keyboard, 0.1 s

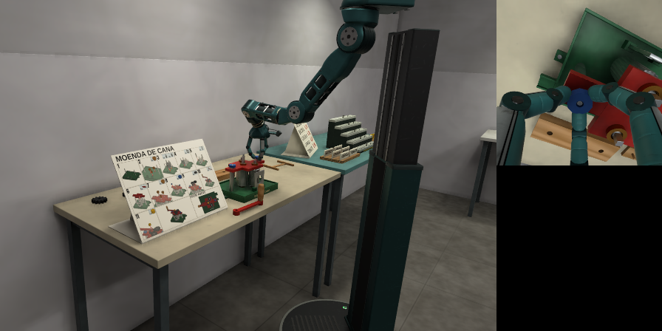R 66 430 1707, 0 100 1, -68 0 -73, 22, tips 0 -19 151, 18 10 151, -16 9 151. Base. Camera 576, 1 27 96, 100 -4 0

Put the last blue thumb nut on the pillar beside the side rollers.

> e12 x15
